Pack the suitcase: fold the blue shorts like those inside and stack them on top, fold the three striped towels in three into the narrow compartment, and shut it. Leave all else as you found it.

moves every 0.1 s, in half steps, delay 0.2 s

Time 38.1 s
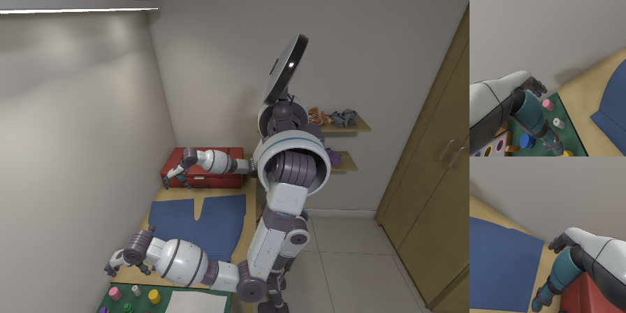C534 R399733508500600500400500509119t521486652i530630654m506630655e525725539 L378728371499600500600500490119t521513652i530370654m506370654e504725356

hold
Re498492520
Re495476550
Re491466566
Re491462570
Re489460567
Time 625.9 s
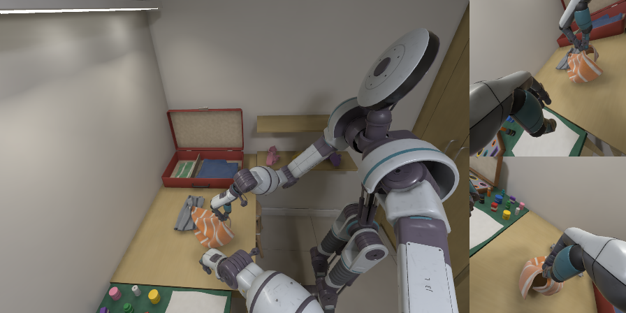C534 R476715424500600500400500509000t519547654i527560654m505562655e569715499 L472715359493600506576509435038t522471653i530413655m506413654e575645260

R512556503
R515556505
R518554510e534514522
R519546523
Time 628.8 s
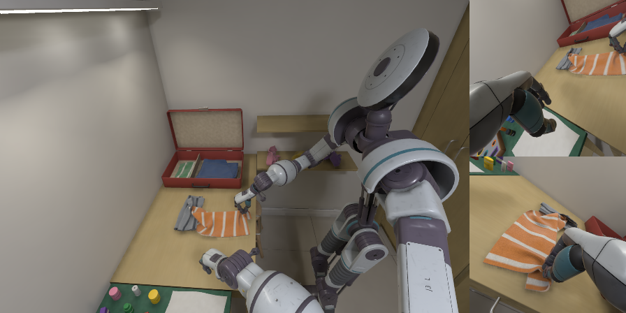C534 R501757472499600500400499509000t519547654i527560654m505562655e618713542 L472715359493600506576509435038t522471653i530413655m506413654e575645260

R500502500t504520492i502492496m501498497
Rt503500497i501511501m501512500
Rt502487499i501523501m501520500
Rt501482500i501523501m501519500
Ri501518500m500514500
Rt500492500i501507500m500506500
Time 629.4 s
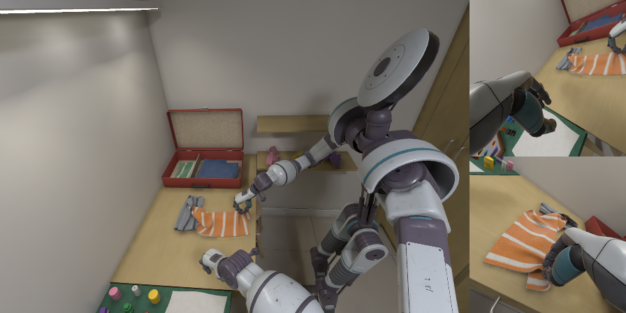C534 R501757472499600500400499509021t521538653i529578655m506580655e618714542 L472715359493600506576509435038t522471653i530413655m506413654e575645260

Rt500498500m500502500
hold
Ri500499500
Rt500501500
R500502500
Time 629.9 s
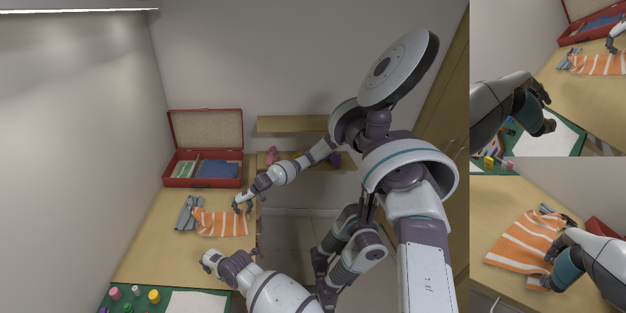C534 R501757472499600500400499509035t521530653i530585655m506586655e618714542 L472715359493600506576509435038t522471653i530413655m506413654e575645260

R502502498
R504502499
R504500499
R504498499
R506496499
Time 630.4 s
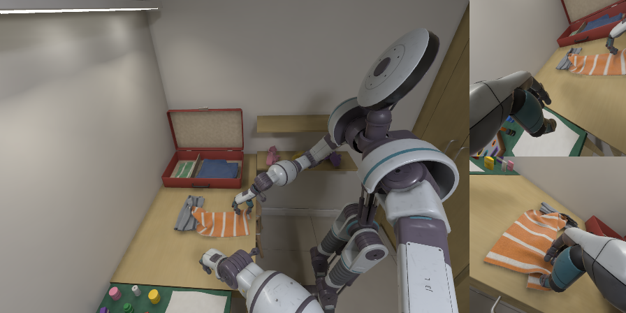C534 R502757472499600500400499509034t521531653i530585655m506586655e619714542 L472715359493600506576509435038t522471653i530413655m506413654e575645260

R508494500
R508490500
R508486502
R509480504
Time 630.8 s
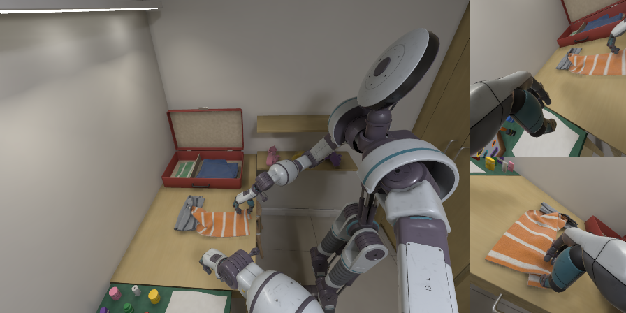C534 R503756472499600500400499509034t521531653i530585655m506586655e620713542 L472715359493600506576509435038t522471653i530413655m506413654e575645260

R508472508
R506468510
R503478507
hold
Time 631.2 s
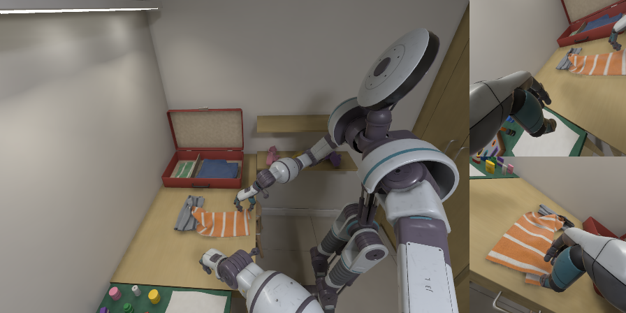C534 R505750473499600500400499509034t521531653i530585655m506586655e620712544 L472715359493600506576509435038t522471653i530413655m506413654e575644260

hold
hold
R499498506500502500500 L506502518500496500500t500499500i500502500m500501500
R497494512500506500500 L514504538500492500500m500501500
R496490518500508500500 L520508558500488498500t500494499i500504499m500502500
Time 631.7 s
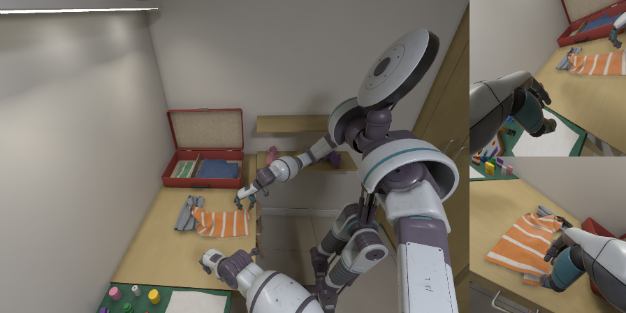C534 R505749474499600500400499509034t521531653i530585655m506586655e620711545 L472715359493600506576509435038t522471653i530413655m506413654e575645260

R493486523500510500500 L525512573498486498500t500498500i500501500
R490486526500512500500 L531518583498482498500t500497500i500503500e466544531
R490486526500512500500 L532520587498482500500t500502500i500499500
R488488526500512500500 L533522589498482500500t500501500i500499500
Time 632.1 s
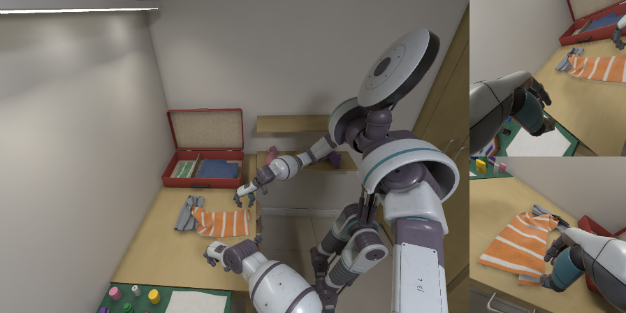C534 R504747477499600500401499515034t521531653i530585655m506586655e620711545 L476717370494600505581508442032t522468652i530416654m506415654e571650264

R488490528500512500500 L533526589498480498500
R486494528500512500500 L534526587498480498500
R483496529500510500500 L534528587498482500500
R481496529500508500500 L532530587498482500500e461570573
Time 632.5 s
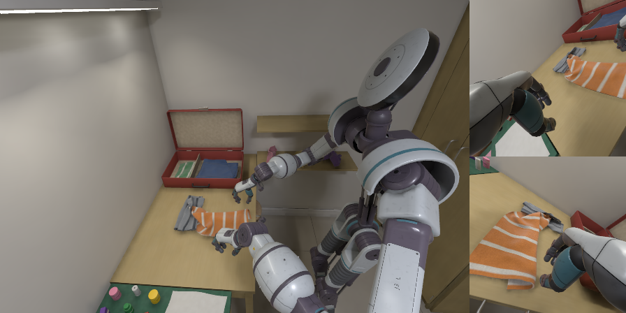C534 R502744483500600500403500524034t521531653i530585655m506586655e619711545 L483722390495600503589506454033t522469653i530415654m506415654e563663273

R481496529500508500500e490492508 L534534587498482498500e462568580
R479498528500508500500 L532536587498482500500e469570583
R477496530502508500500 L532536585498484502500e476568587
R477498528502508500500 L533542583498486502500e485568587
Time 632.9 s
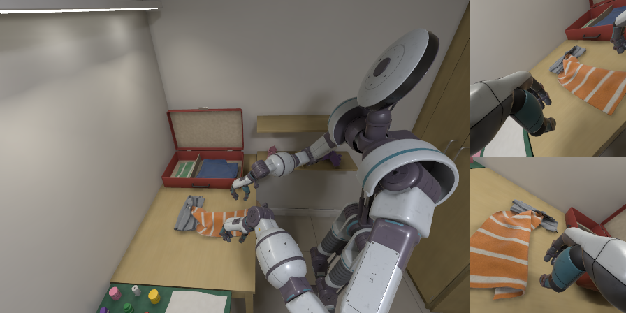C534 R497744490500600500405500532034t521531653i530585655m506586655e617710546 L491730411496600502595504469033t522469653i530415654m506415654e554683293

R473496527500508502500 L533544581500486502500e491564586
R473498527500508500500 L532550579500486502500e497562585
R473498527500508500500 L530550578500486502500e502558584
R474500525500508500500 L527546570500488502500e505550577
